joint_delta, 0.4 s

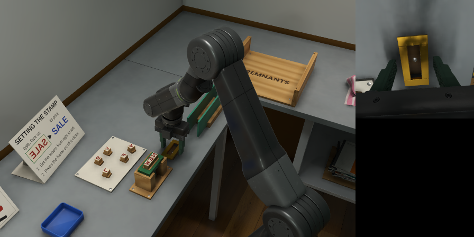R joints -3 50 84 0 47 70, 587 -43 28, 0 0 -100, -92 -39 0, 60. Torso joints 489. Base. Camera -192 577 995, 59 -49 -64, -63 -77 1

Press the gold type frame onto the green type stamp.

R501500500500501499460 B500500500
